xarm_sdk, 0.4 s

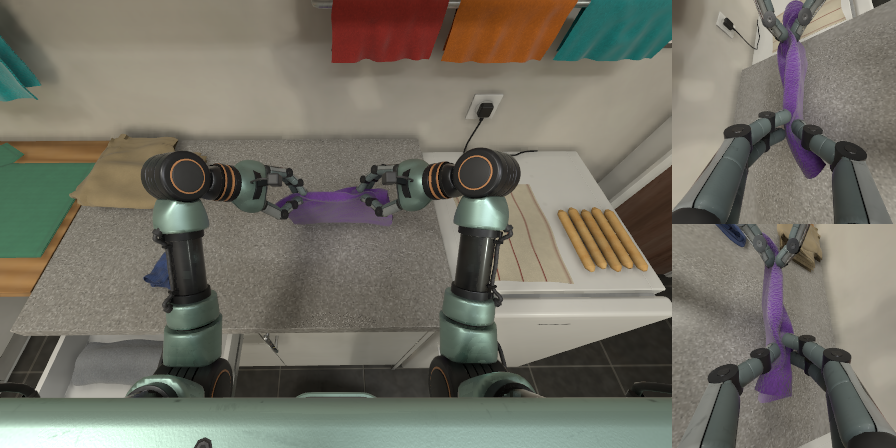R 516 -64 360, 41 64 -65, 84 1 54, 4, tips 0 -12 146, 12 6 147, -12 12 147. L 514 79 361, 43 -62 -66, -84 0 -55, 2, tips 0 16 145, 12 0 147, -12 -5 146. Base. Head 0 56. Camera 124 0 829, 56 0 -83, 0 -100 0
right.set_servo_cartesian([515.6, -63.6, 360.5, 140.4, -32.5, 114.7])
right.set_gripper_position(25)
right.move_thumb(0.0, -11.7, 145.7)
right.move_index(11.5, 6.1, 147.3)
right.move_middle(-11.5, 12.0, 146.8)
left.set_servo_cartesian([514.4, 79.4, 360.6, -140.3, -31.0, -113.2])
left.set_gripper_position(12)
left.move_thumb(0.0, 16.2, 145.1)
left.move_index(11.5, -0.5, 146.9)
left.move_middle(-11.5, -5.0, 146.4)
base.move(0.0, 0.0, 0.0)
head.move(0.0, 56.1)

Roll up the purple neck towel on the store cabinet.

right.set_servo_cartesian([506.4, -63.3, 400.9, 135.0, -31.7, 118.4])
right.set_gripper_position(0)
right.move_thumb(0.0, -2.4, 141.9)
right.move_index(11.5, -1.9, 143.6)
right.move_middle(-11.5, 5.4, 144.0)
left.set_servo_cartesian([505.1, 80.2, 401.5, -135.1, -31.5, -117.6])
left.set_gripper_position(0)
left.move_thumb(0.0, 9.4, 142.8)
left.move_index(11.5, 6.0, 144.4)
left.move_middle(-11.5, -0.9, 144.6)
